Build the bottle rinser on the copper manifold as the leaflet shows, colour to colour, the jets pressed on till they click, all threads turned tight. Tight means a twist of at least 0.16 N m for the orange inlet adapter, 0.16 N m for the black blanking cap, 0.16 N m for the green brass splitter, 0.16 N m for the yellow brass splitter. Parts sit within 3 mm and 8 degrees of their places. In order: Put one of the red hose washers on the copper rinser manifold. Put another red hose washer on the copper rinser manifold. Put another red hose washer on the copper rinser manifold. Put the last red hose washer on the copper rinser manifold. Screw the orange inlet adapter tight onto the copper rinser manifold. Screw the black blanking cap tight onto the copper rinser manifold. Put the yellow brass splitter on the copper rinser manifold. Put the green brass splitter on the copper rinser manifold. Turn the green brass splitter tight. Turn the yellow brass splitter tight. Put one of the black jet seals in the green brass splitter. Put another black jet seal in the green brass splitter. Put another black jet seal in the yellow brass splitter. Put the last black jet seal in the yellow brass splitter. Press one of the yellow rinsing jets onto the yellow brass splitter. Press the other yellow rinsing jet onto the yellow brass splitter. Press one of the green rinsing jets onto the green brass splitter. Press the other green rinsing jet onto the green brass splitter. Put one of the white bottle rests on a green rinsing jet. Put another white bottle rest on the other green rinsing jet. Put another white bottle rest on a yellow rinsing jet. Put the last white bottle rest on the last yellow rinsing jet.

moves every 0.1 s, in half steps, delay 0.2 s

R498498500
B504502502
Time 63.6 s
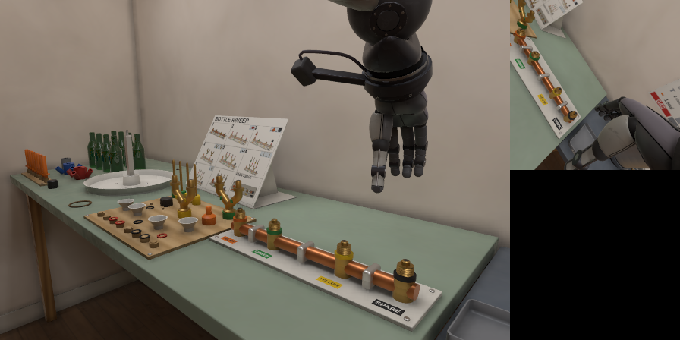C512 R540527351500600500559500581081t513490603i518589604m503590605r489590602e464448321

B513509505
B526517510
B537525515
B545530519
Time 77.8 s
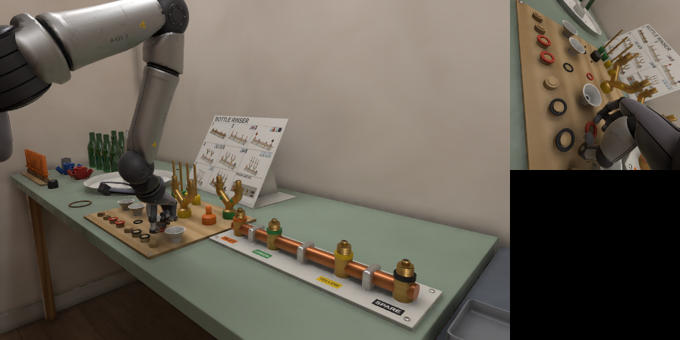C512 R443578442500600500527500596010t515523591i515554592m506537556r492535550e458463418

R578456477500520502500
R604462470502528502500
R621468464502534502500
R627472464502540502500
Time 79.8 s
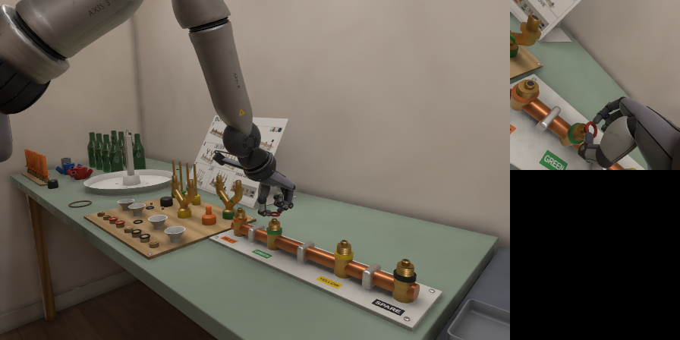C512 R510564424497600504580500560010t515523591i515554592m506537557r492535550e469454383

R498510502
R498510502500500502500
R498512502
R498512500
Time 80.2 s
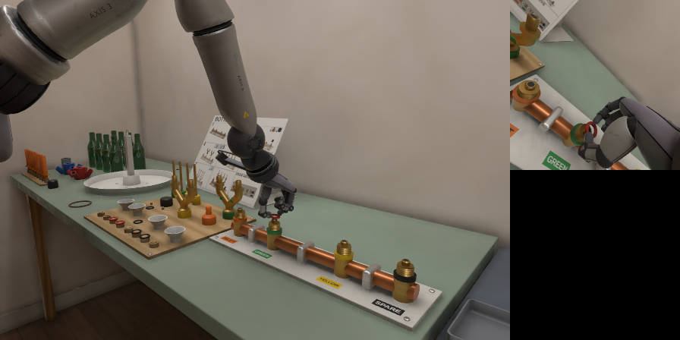C512 R510566424493600504580504560010t515523591i515554592m506537557r492535550e470456382

R498510500
hold
hold
hold
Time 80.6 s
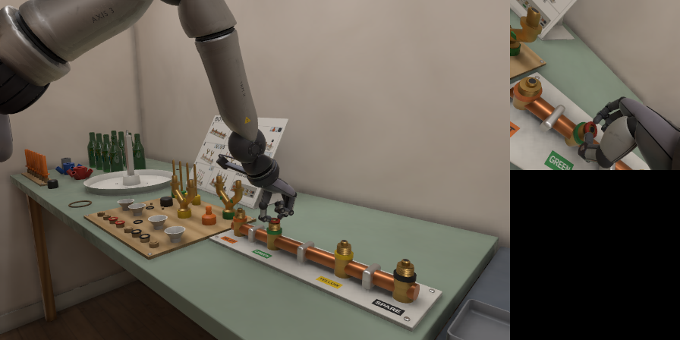C512 R510568424492600504580504560010t515523591i515554592m506537557r492535550e471458382

Ri501498499
Rt500501500i500499500
Rt500499500i500501500
Rt500497500i500502500
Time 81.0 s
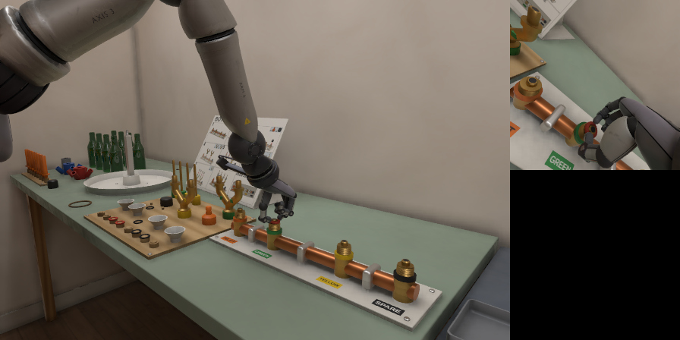C512 R510568424492600504580504560010t515523591i515554592m506537557r492535550e472458382

Rt499496500i499504500
Rt499495500i499508500m500500502r500499502
Rm500500504r500499503
Rr500499504
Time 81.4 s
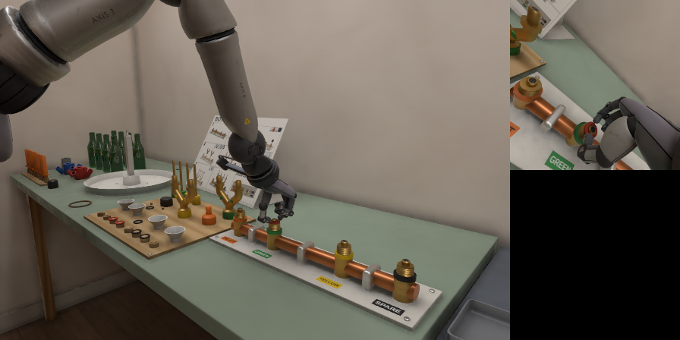C512 R510568424492600504580504560014t515520591i515556592m506537557r492535550e472458382

Ri500501500m500500503
Rr500500502
hold
hold
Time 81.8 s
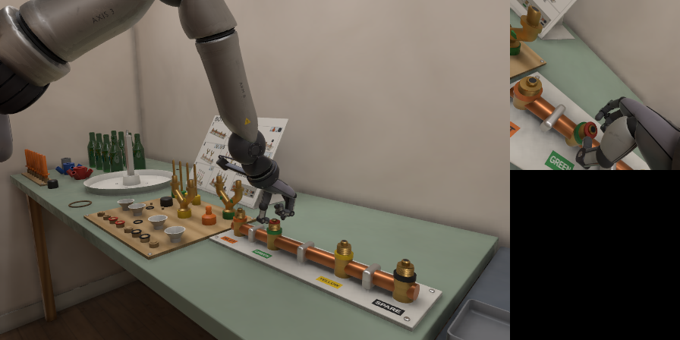C512 R510568424492600504580504560020t514517591i514563592m506537562r492534555e472458382

Re504504486
hold
Re509510468
hold
Re509514462
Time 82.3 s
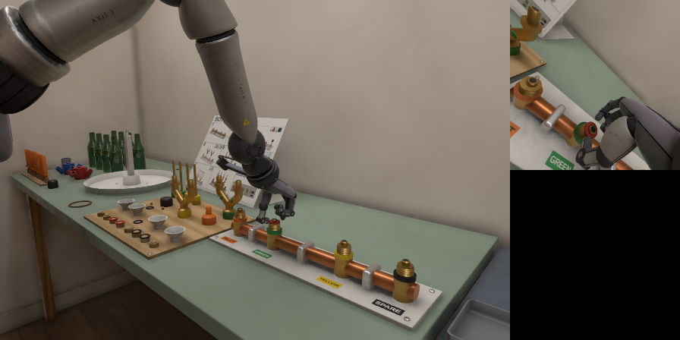C512 R510568424492600504580504559020t514517591i514563592m506537562r492534555e472458381

hold
R498488500e500500474
R498476500
R498458500
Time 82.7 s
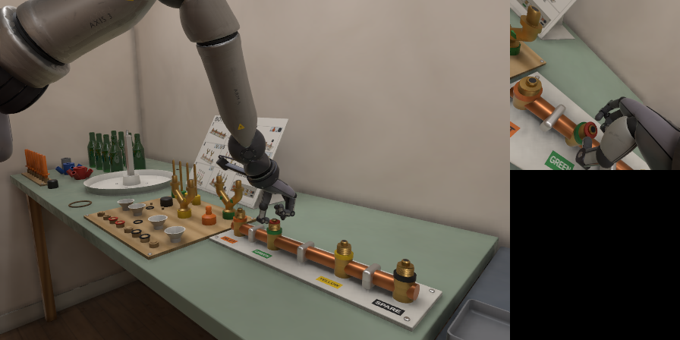C512 R510568424492600504580504559020t514517591i514563592m506537562r492534555e473460375

R494444502
R468448507500506500500
R436462515500516498500
R404484526500526498500
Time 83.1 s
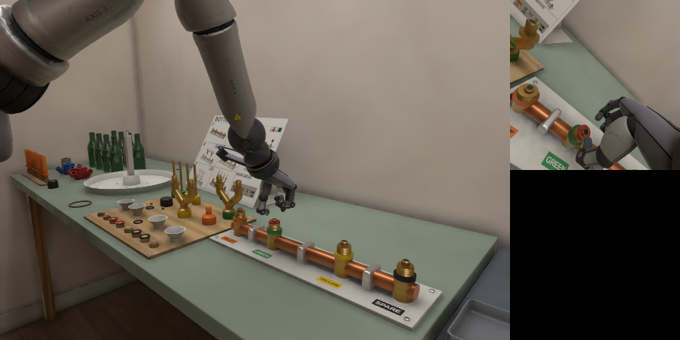C512 R510562424492600504580504560020t514517591i514563592m506537562r492534555e471456374

R385500536498534498500
R381510542498540498500
R385516544496544498500
R395518546496544498500e468506604
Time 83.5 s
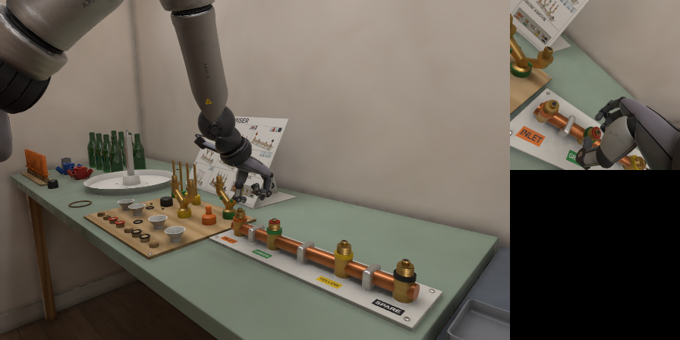C512 R495558429494600505588503548020t514517591i514563592m506537562r492534555e465448382

R401520548496544498500
R405520551498544498500
R409518555498544498500
R411518557498544498500
